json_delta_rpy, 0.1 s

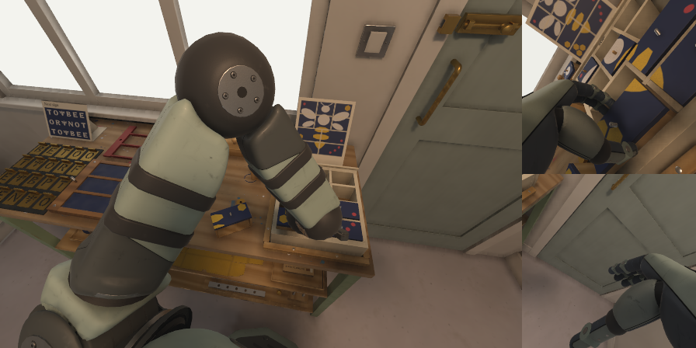R 430 -358 261, 0 0 -100, 100 0 0, 81, tips 13 -10 103, 18 89 104, 3 90 105, -11 90 102. L 443 75 101, -1 5 -100, -96 -28 -1, 49, tips 12 -9 104, 20 -70 105, 5 -70 105, -8 -36 47. Base. Head 26 49. Camera 124 33 630, 59 29 -75, 44 -90 0

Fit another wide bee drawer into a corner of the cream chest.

{"left": {"position": {"x": 0.4, "y": 0.1, "z": -2.4}, "grip": 0.42}}
